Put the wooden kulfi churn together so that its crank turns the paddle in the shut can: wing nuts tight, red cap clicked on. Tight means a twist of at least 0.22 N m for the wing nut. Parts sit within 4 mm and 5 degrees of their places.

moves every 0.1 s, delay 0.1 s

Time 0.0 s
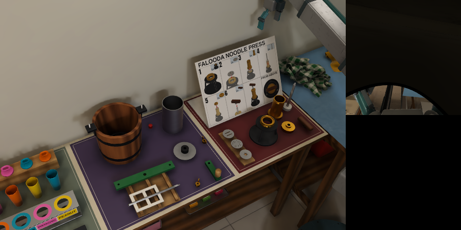C547 R604724592500600500577500564096e616673570

hold
B501504500
B503513500
B505527500
B508540500
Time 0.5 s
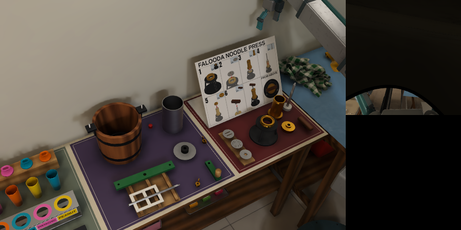C547 R602724590500600500577500564096e614673569

B510551500
B512559500
B513563500
B513564500
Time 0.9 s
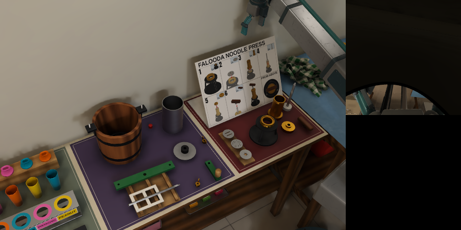C547 R582724580500600500577500564096e597673560

B512562500
B511556499
B510548499
B508537500
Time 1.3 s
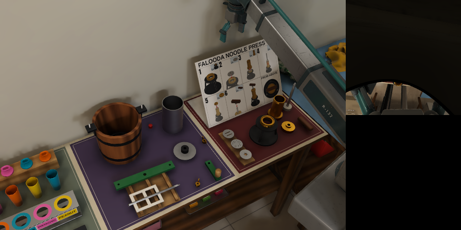C547 R560724567500600500577500564096e574673547

B505525500
B502511500
hold
hold
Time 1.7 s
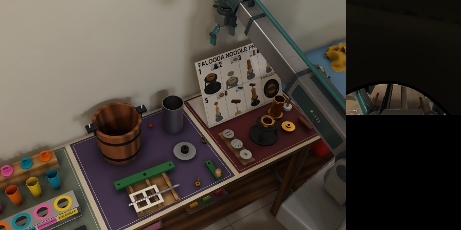C547 R551724563500600500577500564096e563673542

hold
hold
hold
hold
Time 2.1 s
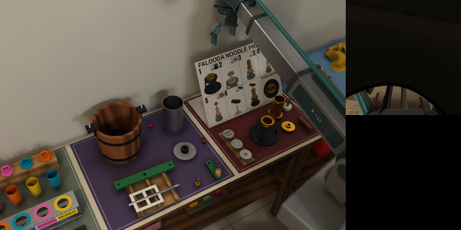C547 R552724563500600500577500564096e564673542

R487498488500504500500
R473496475500509500500
R458496461500513500500
R451498453500516500500
R447503449500517500500
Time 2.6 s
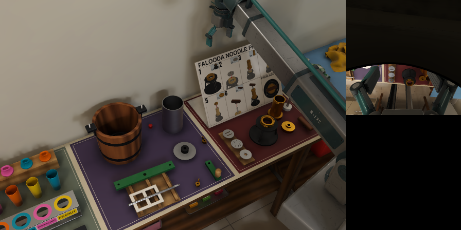C547 R546723558500600500581500558096e558673537

R446508448500518500500
R447515450500518500500
R450523453500517501500
R454533457499517501500
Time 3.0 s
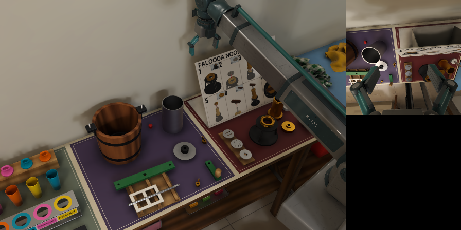C547 R529725542500600501591499542096e543674523

R457541459499518501500
R459549462500518500500
R462555464500518500500
R464559466500518500500
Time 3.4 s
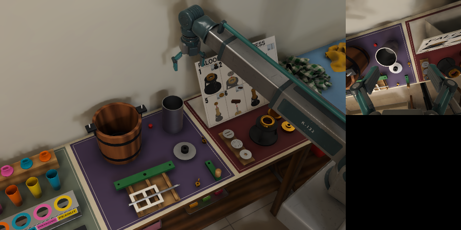C547 R514736529500600500597500524096e531684512

R467559468500518501500
R472554473500516501500
R478545479500513501500
R486530486
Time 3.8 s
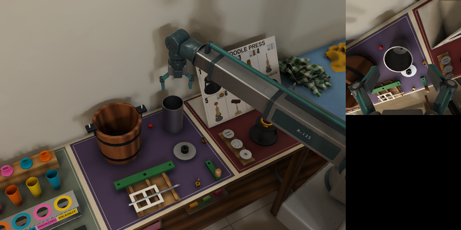C547 R503755519500600500600500504096e522700503

R493515493500504500500
hold
hold
hold
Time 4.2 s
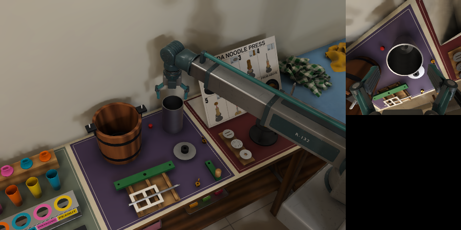C547 R500762516500600500600500497096e519707500

R501513500
R502526500
R503538500
R503541500
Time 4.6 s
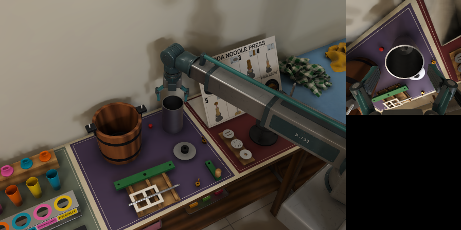C547 R500767516500600500600500497096e519709500

R502535500
R501527500
R500516500
hold
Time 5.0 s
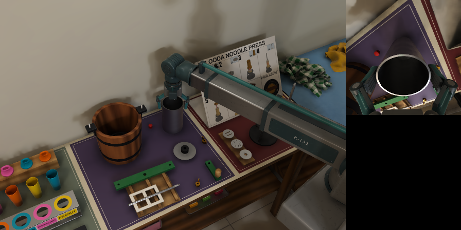C547 R501778516500600500600500497096e520720500

hold
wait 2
R500500500500500500460
R500500500500500500460
R500500500500500500460
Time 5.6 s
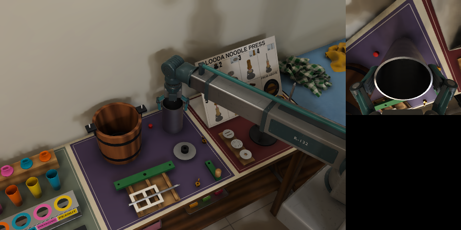C547 R501779516500600500600500497096e520721500

R500500500500500500460
R500500500500500500490
R500500500500500500490
R500500500500500500490
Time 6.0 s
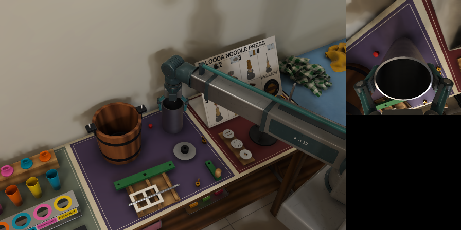C547 R501779516500600500600500497090e520721500

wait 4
R500487500
R499472499499501500500
R495451497499504500500
R491437494500508500500
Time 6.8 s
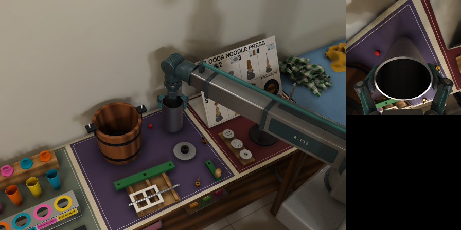C547 R500774516500600500600500497090e520718500

R487429492500510500500
R485427491500511500500
R484427490500511501500
R482428489500511501500
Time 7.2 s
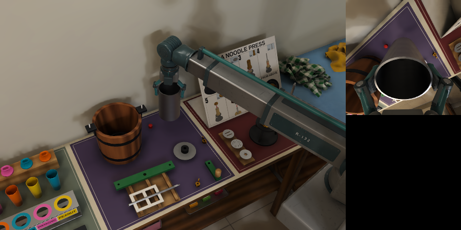C547 R496753514500600500599500486090e517701498

R478430487500511500500
R474433485500511500500
R470441482500511500500
R465451479500511500500
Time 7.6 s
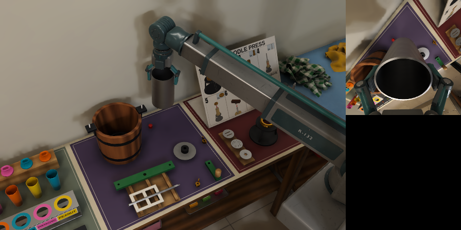C547 R489731510500600500597500474090e510682496

R457465473500510500500
R449478469500510500500
R442489465500510500500
R439497463500511500500
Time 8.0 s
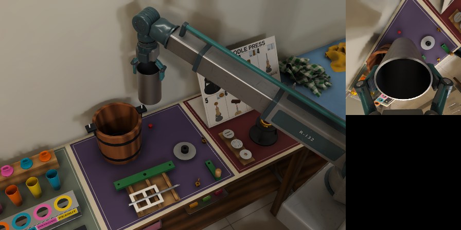C547 R473720500500600500593500462090e494670488

R437503463500511500500
R439506463500511501500
R446507467500510501500
R456506473500508501500
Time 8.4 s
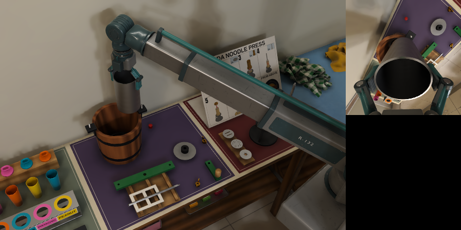C547 R456722491500600500588500453090e480670481

R472504483
R485502491500503500500
hold
hold
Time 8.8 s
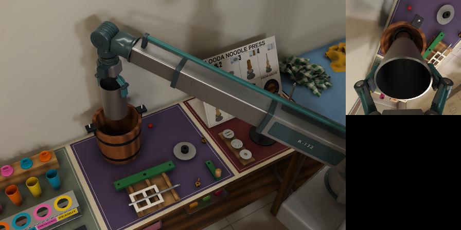C547 R447723485500600500585500447090e470672475

hold
hold
R500515500
R500532500
R500552499
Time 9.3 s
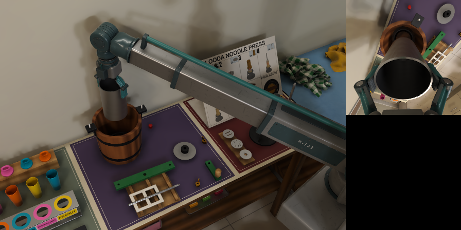C547 R447725485500600500585500447090e469673475

R500563500
R501569499
R501571500
R501571500
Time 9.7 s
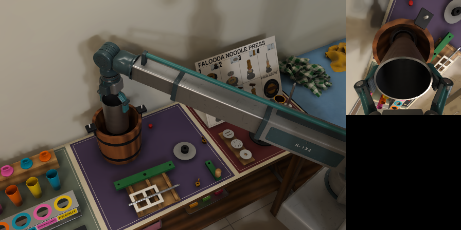C547 R446745485500600500585500447090e469689475

R501567500
R501556500
R501544499
R500533500
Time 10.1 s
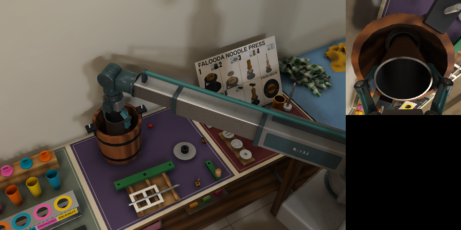C547 R447766485500600500585500447090e470708475

R500526499
R500517500
hold
hold
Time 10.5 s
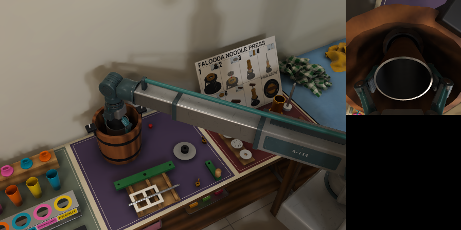C547 R447775485500600500585500447090e470717475

hold
hold
hold
R500501500500500500510
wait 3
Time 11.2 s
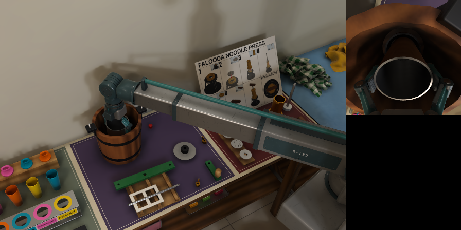C547 R447775485500600500585500447092e469718475

hold
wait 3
R500483500
R500467500
R501451499
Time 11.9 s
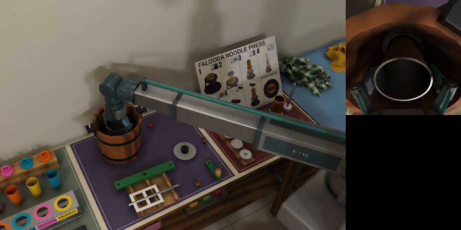C547 R447774485500600500585500447096e470717475

R503448498500500500460
R508458493500501500460
R516470486500504500460
R529481475500507500500
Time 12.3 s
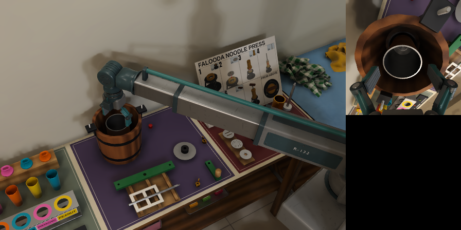C547 R447759484500600500585500447096e470704474

R540486466500510500460
R545489462500512500460
R544491462500512500466
R541499464500511500500
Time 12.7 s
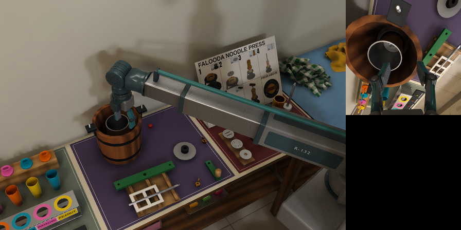C547 R457754475500600500580500439050e481699466

R539509465500511500500
R541521465500512500500
R543529463499513500500
R545535461499513500500
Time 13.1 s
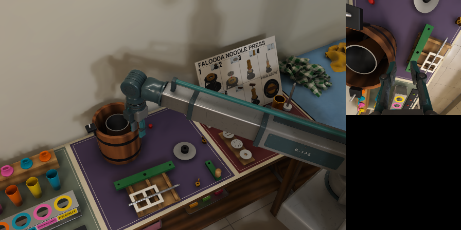C547 R472757462500600501570501429030e497703452

R546537460499514500500
R546539460500514499500
R546539461500514500500
R545540461500514500500
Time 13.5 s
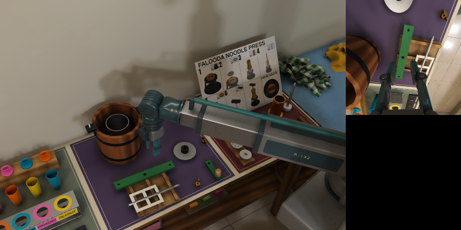C547 R484767451499600500560500420030e508710443

R544539463500514500500
R536532469500512500500
R528524476500509500500
R520517483500506500500
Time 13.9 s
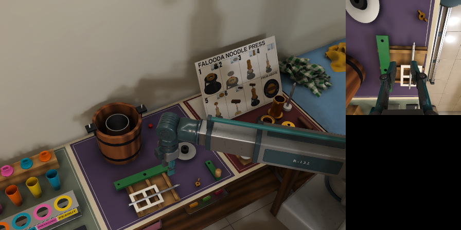C547 R498779439500600500548501412030e522721432

R513511489
R507506494
R503503498499501500500
hold
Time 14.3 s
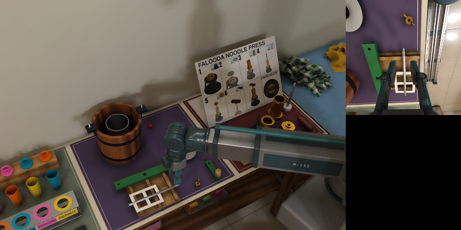C547 R503783435499600501543501410030e527724428

hold
R500500500
hold
hold
R500511500
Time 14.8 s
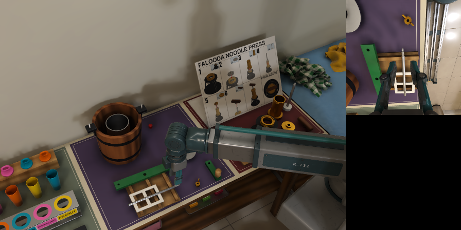C547 R503784434499600500542500409030e527724429

R500523501
R500533501
R500536501
R500531500
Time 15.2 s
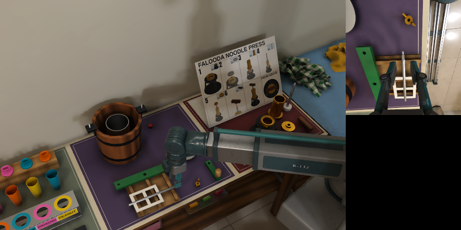C547 R503791435500600500542500409030e527729429

R500524500
R500514500
hold
R500503500
